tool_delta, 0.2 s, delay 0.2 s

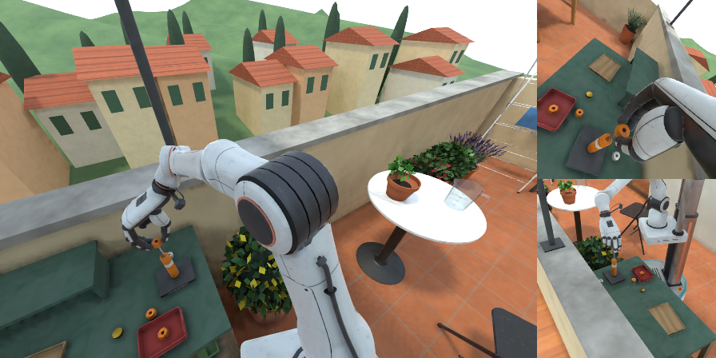R -363 562 383, 0 100 -1, -92 0 -40, 21, tips 21 46 177, 34 88 179, 9 87 178, -14 61 79, -31 59 72. Base. Camera 1565, 0 62 78, 100 0 0

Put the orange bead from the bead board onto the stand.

R500499503500500500485t501512497i499492498m500495498r499500500l501500500 B500500500
